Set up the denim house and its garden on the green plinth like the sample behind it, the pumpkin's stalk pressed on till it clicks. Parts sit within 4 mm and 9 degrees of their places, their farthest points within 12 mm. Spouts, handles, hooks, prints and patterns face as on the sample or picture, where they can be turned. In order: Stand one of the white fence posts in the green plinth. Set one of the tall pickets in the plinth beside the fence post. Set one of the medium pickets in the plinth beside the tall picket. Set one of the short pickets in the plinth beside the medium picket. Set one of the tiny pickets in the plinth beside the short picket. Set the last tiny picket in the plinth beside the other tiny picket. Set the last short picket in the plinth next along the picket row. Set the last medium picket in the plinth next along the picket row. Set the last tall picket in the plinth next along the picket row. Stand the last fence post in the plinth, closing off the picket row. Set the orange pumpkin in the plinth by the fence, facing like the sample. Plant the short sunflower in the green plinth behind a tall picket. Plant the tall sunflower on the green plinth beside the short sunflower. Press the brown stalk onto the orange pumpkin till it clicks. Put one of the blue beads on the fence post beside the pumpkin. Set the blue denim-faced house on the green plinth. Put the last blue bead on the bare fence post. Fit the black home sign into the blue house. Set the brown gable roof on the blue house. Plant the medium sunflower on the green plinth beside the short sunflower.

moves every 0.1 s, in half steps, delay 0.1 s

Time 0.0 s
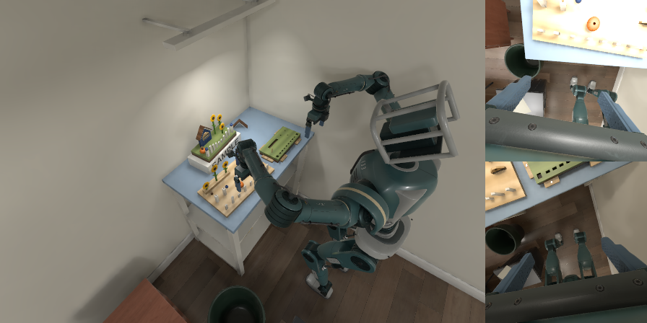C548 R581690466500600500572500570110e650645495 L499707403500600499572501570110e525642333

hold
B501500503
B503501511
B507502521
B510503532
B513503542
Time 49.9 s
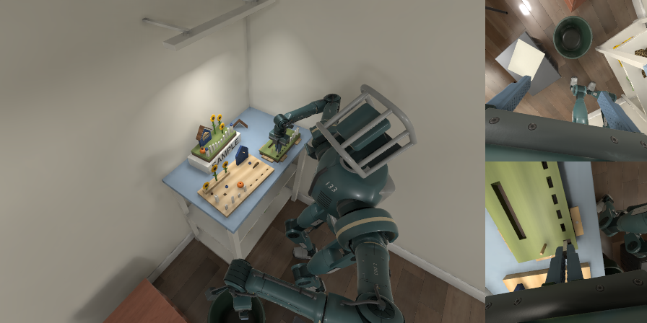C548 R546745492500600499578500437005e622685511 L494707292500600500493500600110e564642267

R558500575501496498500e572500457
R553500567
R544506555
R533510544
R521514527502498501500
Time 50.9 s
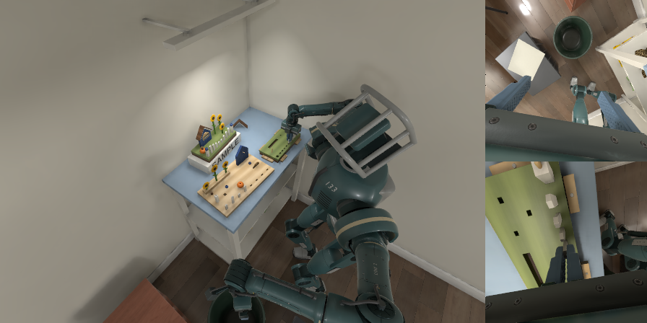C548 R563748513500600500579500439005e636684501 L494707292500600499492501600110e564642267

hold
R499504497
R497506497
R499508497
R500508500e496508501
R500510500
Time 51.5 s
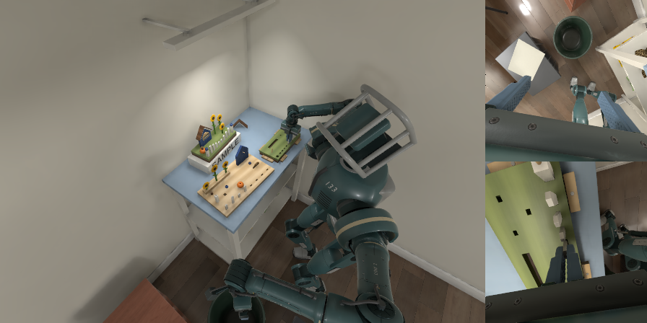C548 R562749513500600500579500439005e636684501 L494707292500600499493501600110e564642267

R500510500
R500512500
R500512500
R500512500
R500514500
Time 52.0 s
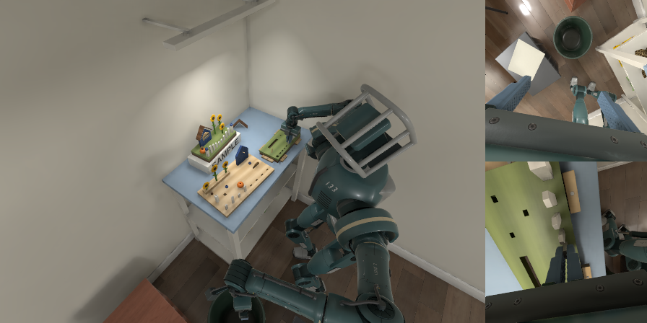C548 R562751513500600500579500439005e636685501 L494707292500600500493501600110e564642267

R500514500
R500514500
hold
hold
R500508500498500499500
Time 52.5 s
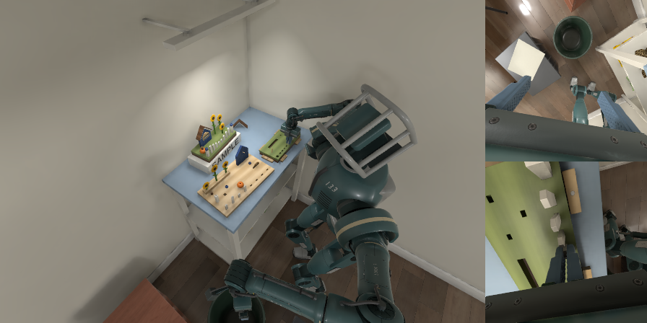C548 R562753513500600500579500439005e636685501 L494707292500600500492500600110e564642267

hold
R500500500500500500500
hold
hold
hold
R499500502500500500510
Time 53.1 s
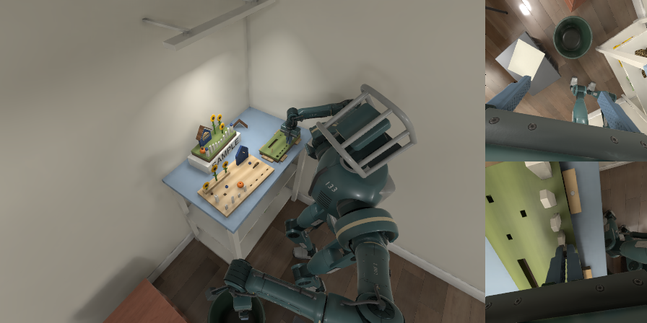C548 R562753513500600500579500439005e635684501 L494707292500600500492501600110e564642267

hold
hold
hold
hold
R501496498
R501490498
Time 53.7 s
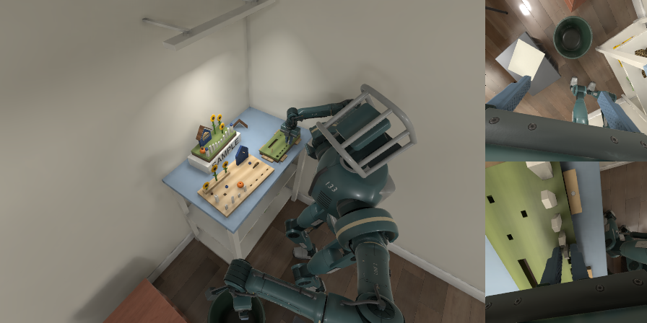C548 R562753513500600500579500439015e635684501 L494707292500600499492501600110e564642267

R502476501
R500464500
R491462489e499498502
R481466475498500499505e486504510
R462476453498502499500e470504524
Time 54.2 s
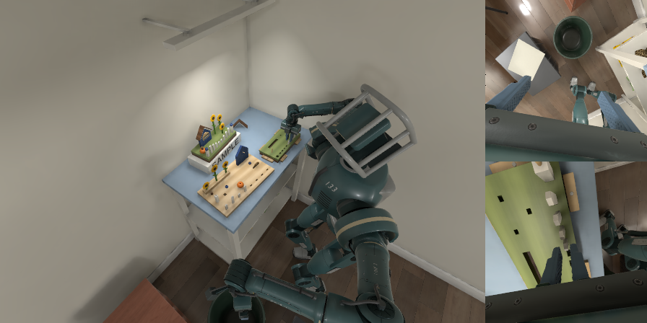C548 R561745511500600500579500439015e635684502 L494707292500600499493501600110e564641267

R445488433e448500538
R436494422500502500500e427500546
R433496419e414502549
R433498419500502500500e405502548
R433498419
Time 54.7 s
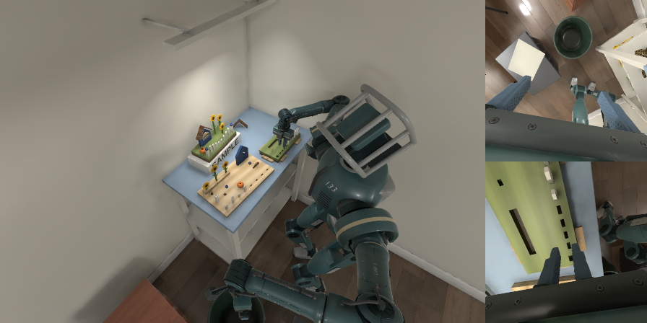C548 R546743492501600500578500438020e615684514 L494707292500600499492501600110e564641267

R433496419500502500500
R433496419
R433496419499502502500
R433496419497504501500
R433496419
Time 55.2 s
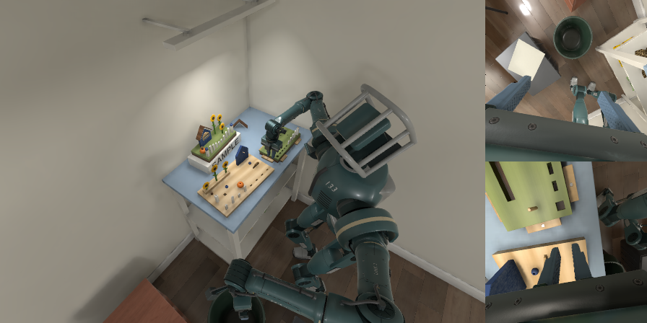C548 R527742470500600500577500437020e580680519 L494707292500600499493501600110e564641267

R433496419500502500500
R433496419
R433496419499502502500e384484456 Le500500500
R433496419
R433496419
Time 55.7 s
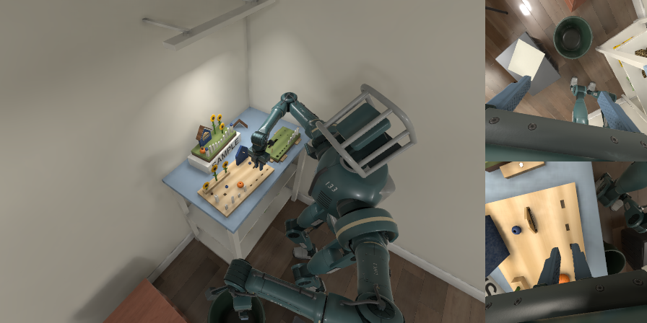C548 R509741448500600500576500435020e547677509 L494707292500600499493501600110e564641267

R434498417500502500500
R433498419
R438500424
R442504430497502501500
R455518444e458500447
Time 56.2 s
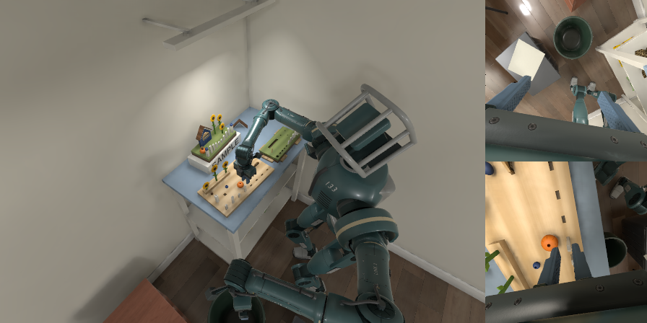C548 R492741427501600501575500434020e525676491 L494707292500600499493501600110e564641267

R468532461e469508459 Le500500500
R481532480
R492528491
R498520499
hold
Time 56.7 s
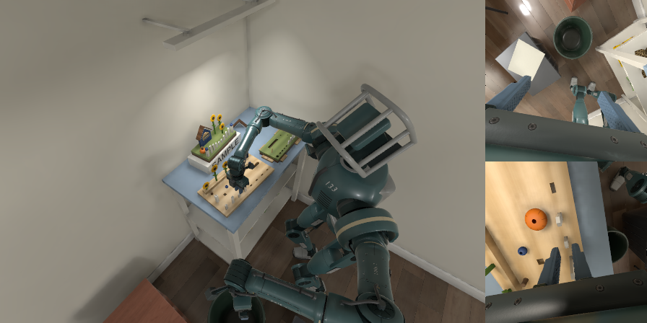C548 R486748419500600500575500433020e520679484 L494707292500600499493501600110e564641267

R500500500
hold
R500500500
R500510500
R500520500
R500528500501500498500
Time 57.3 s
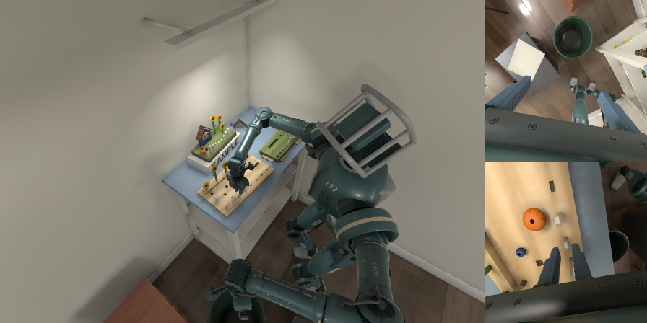C548 R486750419500600500575500433020e520680484 L494707292500600499492501600110e564641267

R500528500
R500524500
R500516500
R500510500
hold
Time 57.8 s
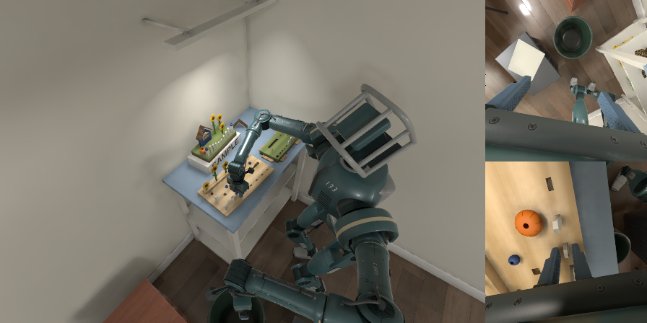C548 R486756419501600500575499433020e520683483 L494707292500600499492501600110e564641267

hold
R500500500500500500480
hold
hold
hold
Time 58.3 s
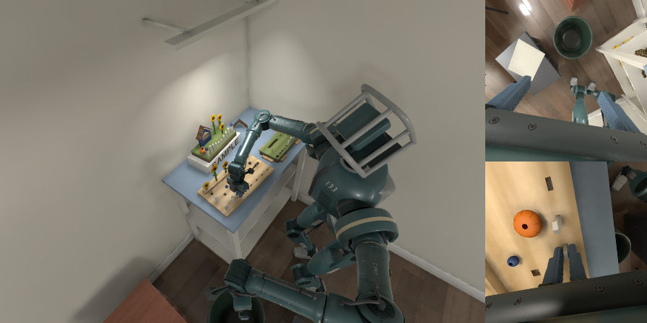C548 R486756419501600500575499433006e520683483 L494707292500600499493501600110e564641267

hold
hold
R500498500
R500486500
R500472500
R500456508
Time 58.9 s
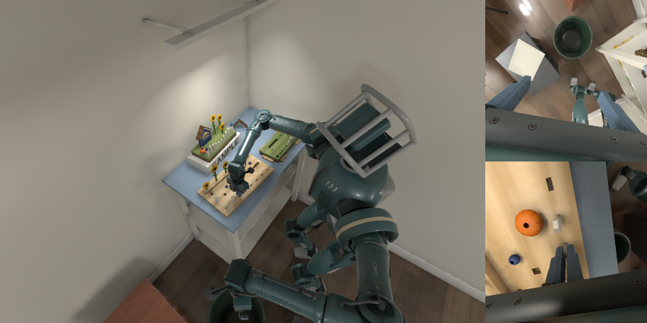C548 R486753419501600500575499433005e520681484 L494707292500600499493501600110e564641267

R500444519
R504448541
R512460562500498500500
R528478578
R544492587500498500500
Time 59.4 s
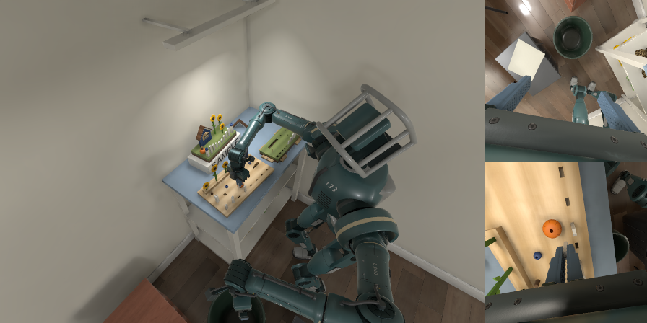C548 R488742432500600500575499434005e529677495 L494707292500600500493500600110e564641267

R556500589e580496573
R562502584500498500500
R566504579501496498500
R570506578
R572504577
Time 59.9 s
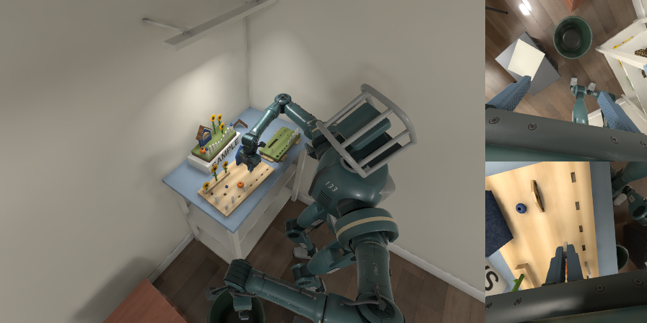C548 R505742454501600499577499436005e553678512 L494707292500600500492500600110e564641267

R575504576500498500500
R575504576
R574504573
R574502571
R576502572502498501500e631518497
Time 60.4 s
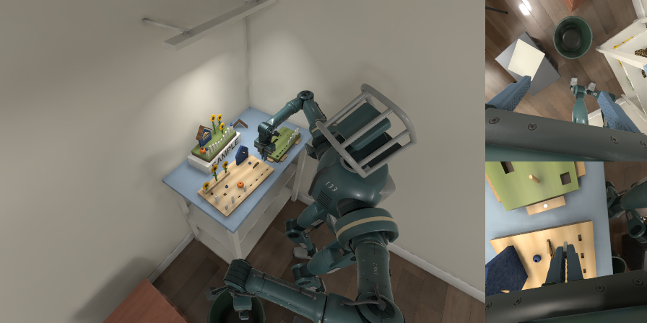C548 R525743474500600499577499437005e586680520 L494707292500600500492500600110e564641267

R576504572
R576504572501498498500
R575504576501498498500
R573504575e610504457
R568504569e596504454
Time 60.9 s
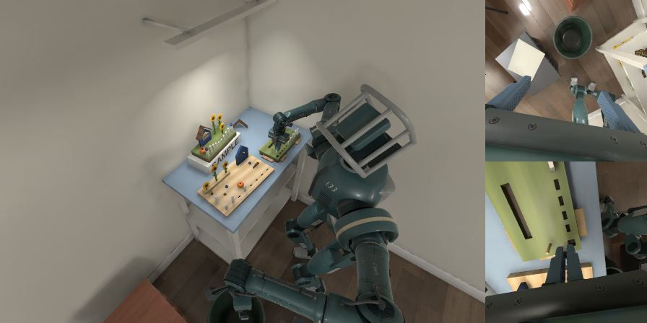C548 R546744494500600499578500438005e619683512 L494707292500600500493500600110e564641267

R562504563500498500500e579504455
R548508555e555500465
R536512545e535496475
R525516529e519496485
R514518515e509500492
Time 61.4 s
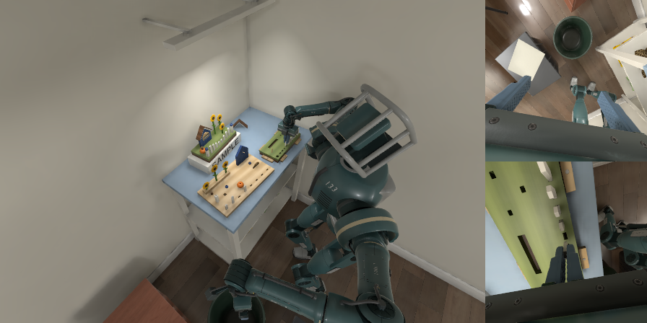C548 R558746507500600499579500439005e633683503 L494707292500600499492501600110e564642267

R505510506e503506497
R499504502e500502500
hold
hold
hold
R500502500
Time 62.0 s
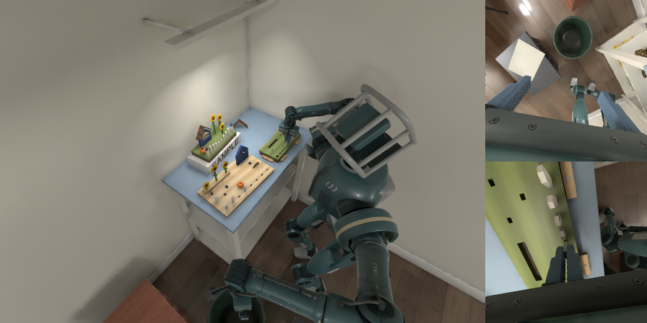C548 R559748508500600499579500439005e633684503 L494707292500600499493501600110e564642267

R500506500
R500510500
R500510500
R500508500
R500508500
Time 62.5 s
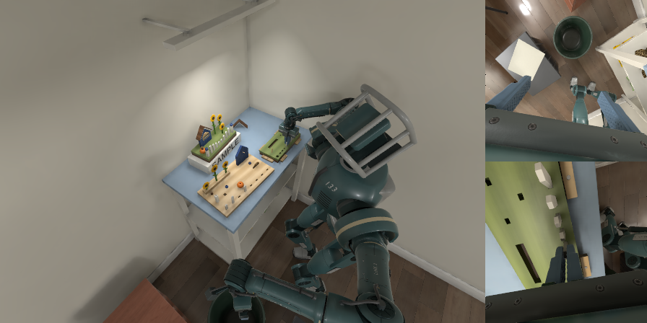C548 R559750508500600499579500439005e633684503 L494707292500600500493501600110e564641267

R500512500
R500514500
R500514500
R500514500
R500514500
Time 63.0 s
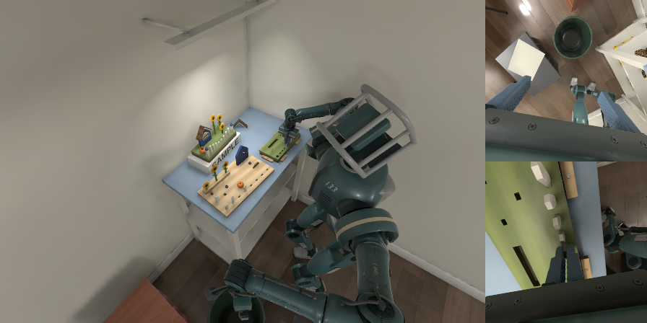C548 R559752508500600500579500439005e633684504 L494707292500600500492500600110e564642267

R500514500
hold
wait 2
R500504500
R500500500500498500510
hold
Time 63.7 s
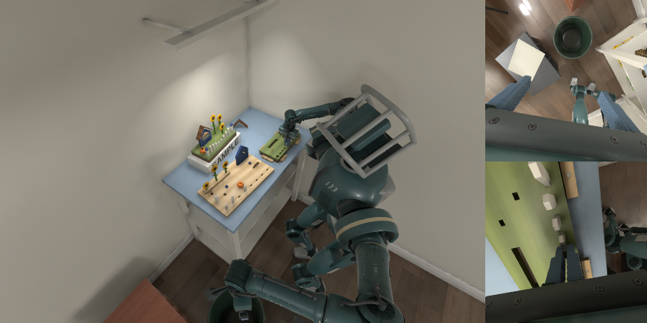C548 R559753508500600500579500439006e633683504 L494707292500600500492501600110e564642267

R500500500500500500500
Re498506499
R500498500
R500492500
R500484500
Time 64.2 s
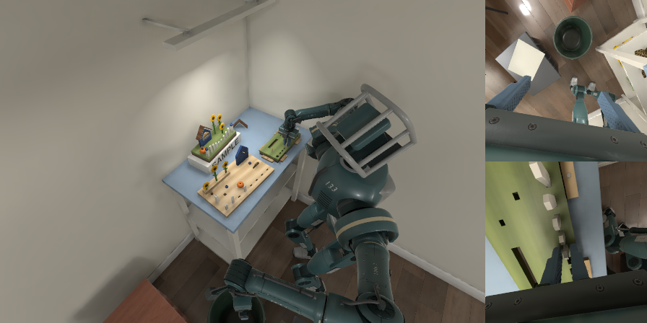C548 R559752508500600500579500439015e633684503 L494707292500600499493501600110e564641267

R500472500
R499464497
R490464486e494500505
R476470470500500500505e479508514
R454480446
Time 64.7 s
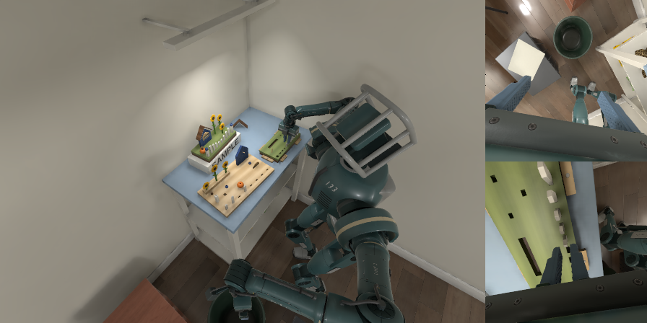C548 R556744505500600500579500439020e631684504 L494707292500600499492501600110e564642267

R439488427500502500500
R431494418
R430496415500502500500
R430496415e380498542
R430494415498502499500
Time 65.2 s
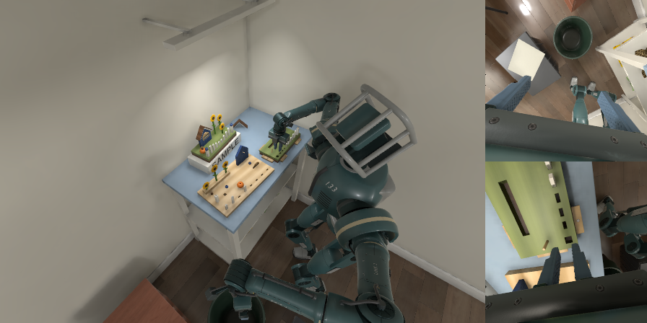C548 R538742484500600500578500438020e605682517 L494707292500600499492501600110e564642267

R431494414498502499500
R430494415
R430496415499502502500
R430496415e364482481
R430496415500502500500e368478467 Le497492501
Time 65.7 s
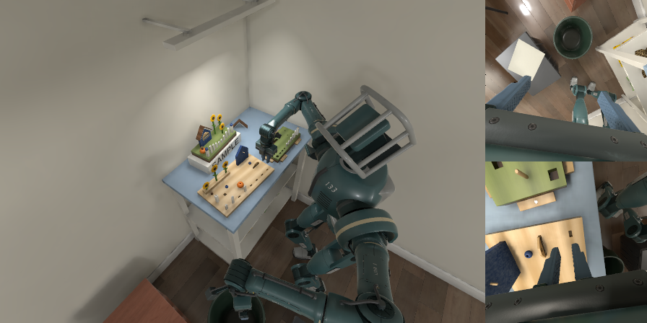C548 R519741460500600500577500437020e568680518 L494706292500600499493501600110e564641267

R430496415500502500500e375482457
R430494415e386484448
R430494415499502502500e395488440
R429494417e404490432
R430496415
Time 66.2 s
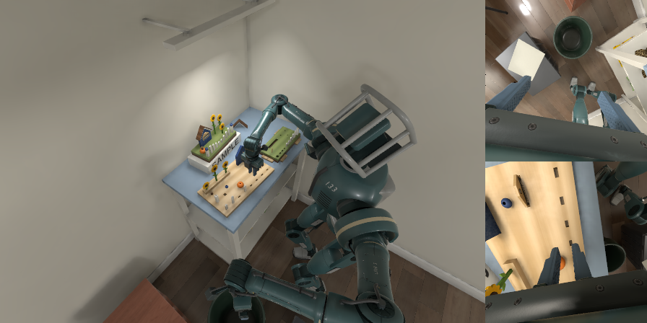C548 R500739438500600500576500435020e537675503 L494706292500600499493501600110e564641267

R428494415500502500500
R428494415
R430494415
R432496416497502501500
R434500421
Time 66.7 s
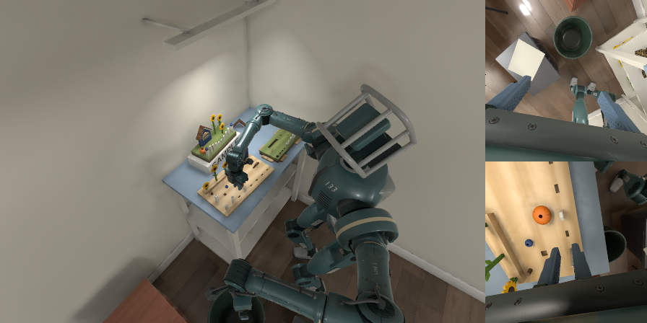C548 R481738415501600500575500434020e518675480 L494707292500600499493501600110e564641267

R438506429
R452520445
R466532462
R481534481
R492530493
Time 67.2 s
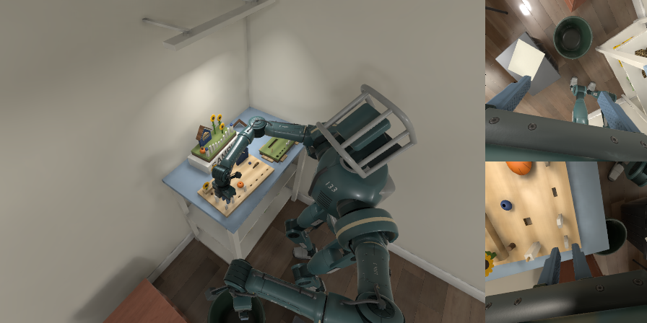C548 R470744401500600500575499434020e511679464 L494707292500600499493501600110e564641267

R498518499
hold
R500500500
hold
R500502500
R500512500500502500500
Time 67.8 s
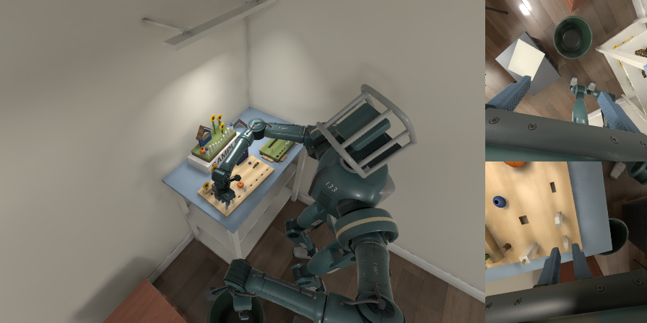C548 R470746401500600500575500434020e511680463 L494707292500600499493501600110e564641267

R500524500501502498500
R500530500
R500530500
R500524500
R500518500
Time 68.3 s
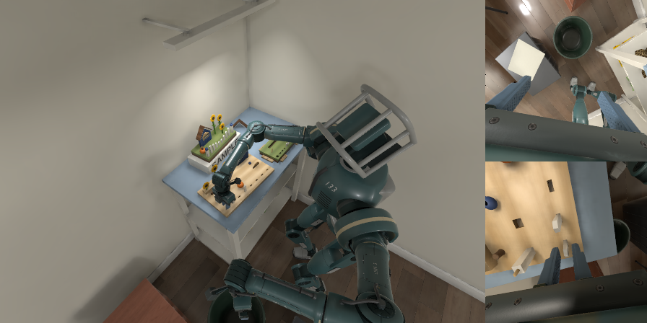C548 R470753401501600500574499433020e511684462 L494707292500600499493501600110e564641267

hold
hold
R500500500500500500480
hold
hold
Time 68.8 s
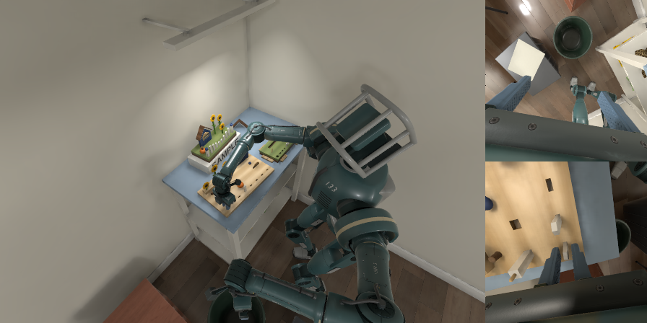C548 R470754401501600500574499433010e511684462 L494707292500600499493501600110e564641267

hold
hold
hold
R500498500
R500484500
R500468500
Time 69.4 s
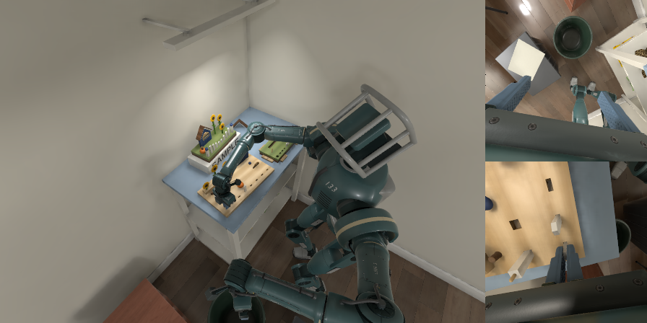C548 R470754401501600500574499433005e511684462 L494707292500600499493501600110e564641267

R500448508
R502438521e507462523 Le500498500
R509442547500498500500
R518456570
R534474586500498500500
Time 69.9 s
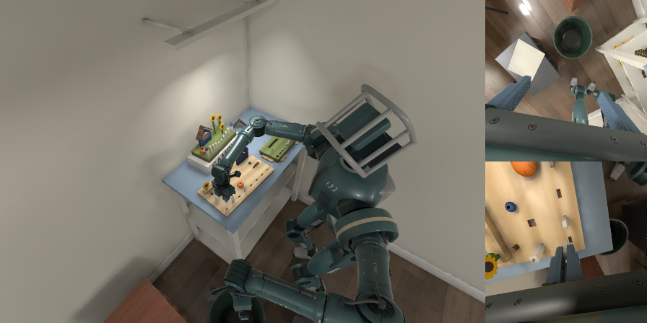C548 R471740408500600500575500434005e514676472 L494707292500600500493500600110e564641267

R549490591
R560500590501498498500
R565504587501498498500
R569506586500498500500
R573506583500498500500
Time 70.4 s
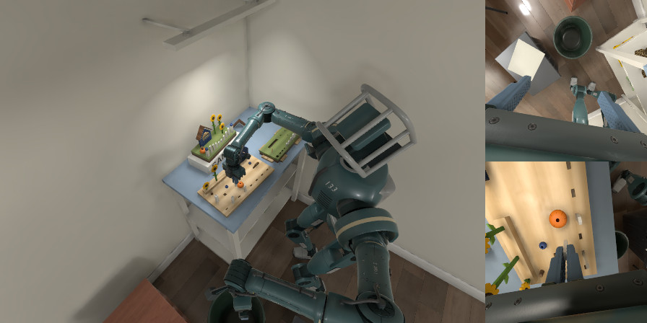C548 R485738432500600499576500435005e530676496 L494707292500600500493500600110e564641267

R576506580501498498500
R576506578501498498500
R576506578
R578506579501498498500
R579504577
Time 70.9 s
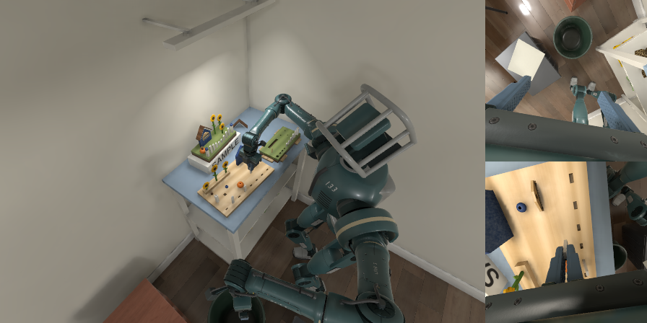C548 R506739454500600499577499436005e556678514 L494707292500600500493500600110e564641267

R577504576500498500500
R577506576
R579506577
R579506577503498499500e636516500
R577504576e633518489
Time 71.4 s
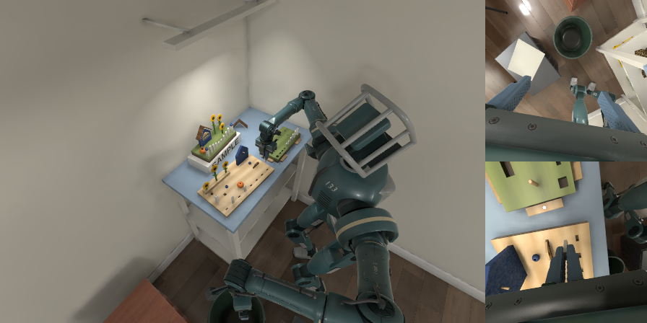C548 R527741474500600499578500437005e591681519 L494707292500600500493500600110e564641267

R577506576e633516476
R577506576e628514464
R571504574500498500500
R563506568
R551510558
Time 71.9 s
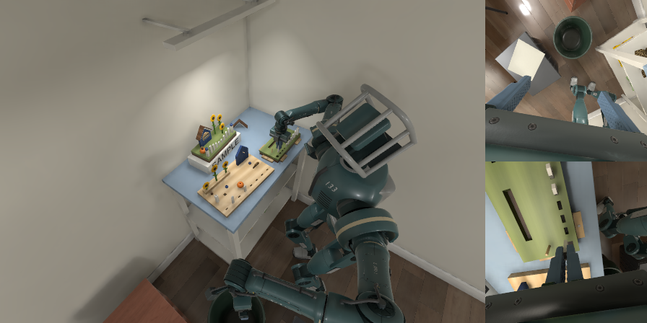C548 R548742495500600499579500439005e623684510 L494706292500600500493501600110e564641267

R538514545
R523516528
R512518514
hold
hold
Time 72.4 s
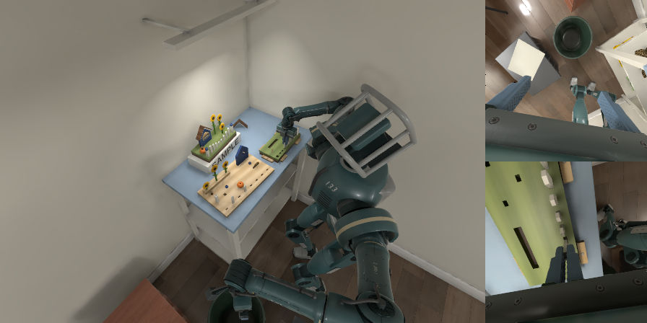C548 R555746503500600500579500439005e630683506 L494707292500600500493501600110e564641267

hold
hold
R500502500
R500504500
R498506499e496510501
R498506499e496510501
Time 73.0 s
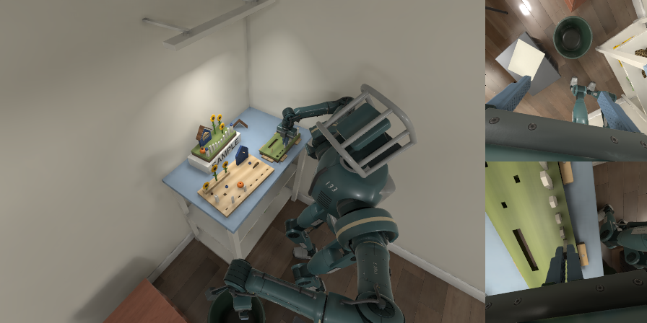C548 R555747503500600500579500439005e630684506 L494707292500600500493501600110e564641267

R500508500e500504500
R500510500e502498501
R500510500
R500512500
R500512500
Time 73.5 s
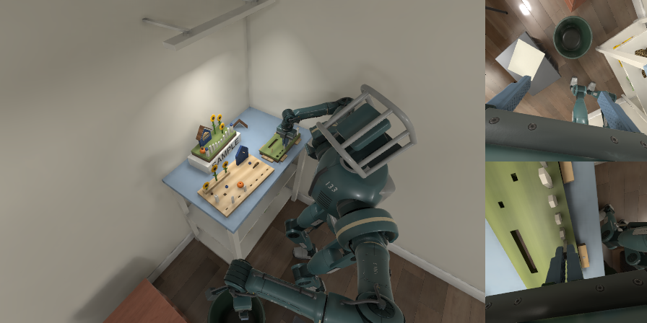C548 R555749503500600500579500439005e630684506 L494707292500600500493500600110e564641267

R500512500
R500514500
R500514500
R500514500
hold
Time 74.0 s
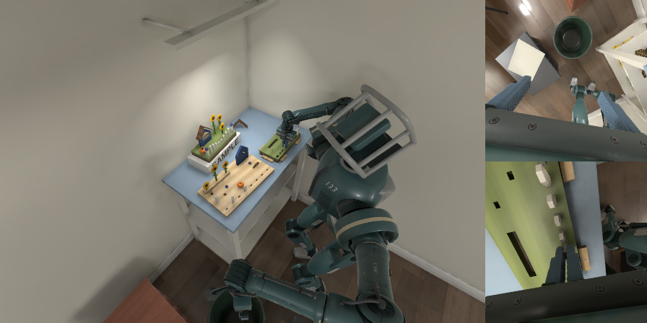C548 R555751503500600500579500439005e629684506 L494707292500600500493500600110e564641267

R500508500
hold
hold
R499500502
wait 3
R500502500502500501510
